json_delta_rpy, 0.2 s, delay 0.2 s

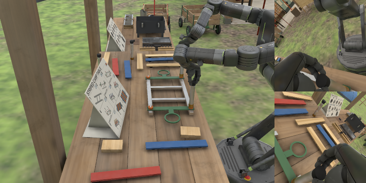R 520 -183 998, 0 -1 -100, 48 -88 1, 21, tips 14 28 124, 23 64 125, 6 65 125, -10 43 56, -22 42 51. L 518 195 1001, -1 0 -100, 70 71 -1, 21, tips 15 -29 124, 25 -66 125, 6 -64 125, -10 -42 56, -22 -41 51. Base. Camera 803 1512 1717, 1 -86 -51, -100 -1 -1

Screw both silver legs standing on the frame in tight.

{"right": {"position": {"x": 0.6, "y": 0.3, "z": 0.1}, "rotation": {"roll": 0.0, "pitch": 0.1, "yaw": 6.0}, "grip": 0.25, "thumb": {"thumb_x": -0.6, "thumb_y": -7.8, "thumb_z": 1.2}, "index": {"index_x": -0.1, "index_y": 3.0, "index_z": 1.0}, "middle": {"middle_x": 0.0, "middle_y": 4.0, "middle_z": 1.0}}, "left": {"position": {"x": -0.8, "y": 0.0, "z": -0.1}, "rotation": {"roll": 0.0, "pitch": 0.1, "yaw": 6.4}, "grip": 0.24, "thumb": {"thumb_x": -0.1, "thumb_y": 8.1, "thumb_z": 2.0}, "index": {"index_x": 0.7, "index_y": -5.1, "index_z": 1.0}, "middle": {"middle_x": 0.0, "middle_y": -4.1, "middle_z": 1.0}}}
